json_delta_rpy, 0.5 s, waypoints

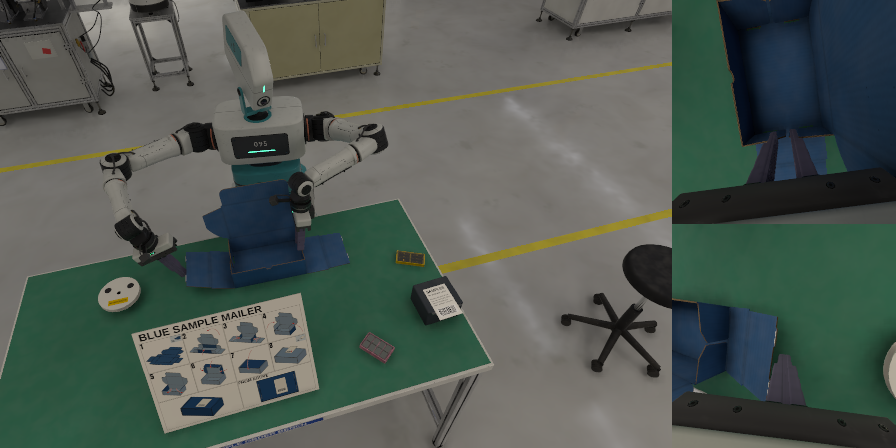R 515 -297 41, -4 34 -94, 11 -93 -34, 0. L 472 108 77, 5 -9 -99, -99 -12 -4, 23. Base. Camera 1448 127 1182, -69 8 -72, 12 99 -1

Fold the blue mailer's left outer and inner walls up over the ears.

{"right": {"position": {"x": 4.1, "y": 0.1, "z": -5.0}, "rotation": {"roll": 0.0, "pitch": 0.2, "yaw": -0.1}}, "left": {"position": {"x": -1.8, "y": -2.3, "z": -21.7}, "rotation": {"roll": -0.6, "pitch": 2.2, "yaw": -1.2}, "grip": 0.19}, "base": {"forward": -0.3, "left": 0.0, "turn_left": 0.0}}
